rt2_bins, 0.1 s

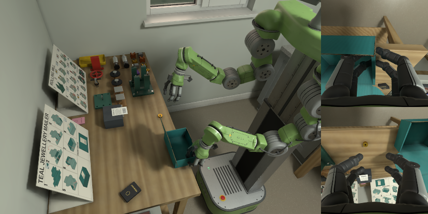R 505 -240 1050, 31 14 -94, -4 99 13, 52, tips 18 -34 147, 18 34 146, -18 34 146, -18 -34 146. L 480 96 895, 28 -4 -96, 1 100 -3, 2, tips 18 9 144, 18 -10 145, -18 -9 144, -18 9 143. Base. Camera 822 594 1893, -21 -66 -72, -96 26 4

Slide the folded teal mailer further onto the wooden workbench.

0 128 128 128 128 128 128 149 128 128 128 128 128 128 128 128 128 128 128 128 128 128 128 128 128 128 255 128 128 128 128 128 128 128 128 128 128 128 128 129 127 128
